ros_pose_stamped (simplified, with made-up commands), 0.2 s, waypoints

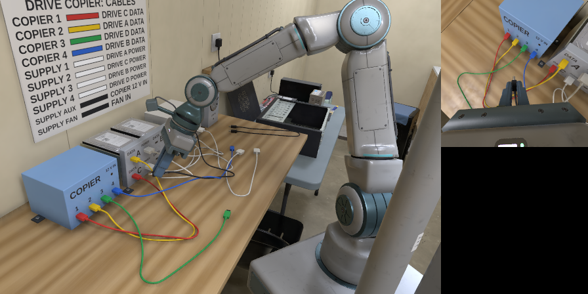R 392 358 126, 9 46 -89, 98 -20 0, 10. Base. Camera -248 565 548, 76 -45 -47, -48 -88 6
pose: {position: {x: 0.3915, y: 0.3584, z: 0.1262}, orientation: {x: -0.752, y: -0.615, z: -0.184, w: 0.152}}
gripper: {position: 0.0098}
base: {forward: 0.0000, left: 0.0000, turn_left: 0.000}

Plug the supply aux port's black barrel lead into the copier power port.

pose: {position: {x: 0.4068, y: 0.3785, z: 0.1260}, orientation: {x: -0.799, y: -0.551, z: -0.200, w: 0.135}}
gripper: {position: 0.0000}
base: {forward: -0.0001, left: 0.0000, turn_left: 0.000}
